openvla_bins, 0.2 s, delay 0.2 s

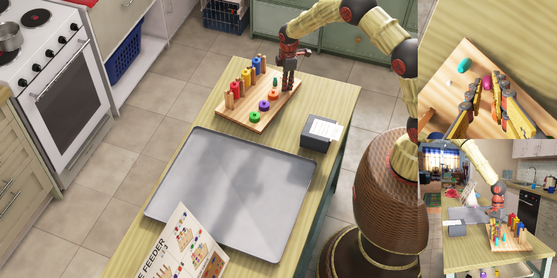R 327 -230 2125, 7 62 78, 17 76 -63, 18. Base. Camera 1580, -7 -63 -77

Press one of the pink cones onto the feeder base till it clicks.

128 128 128 128 128 128 74 128 128 128
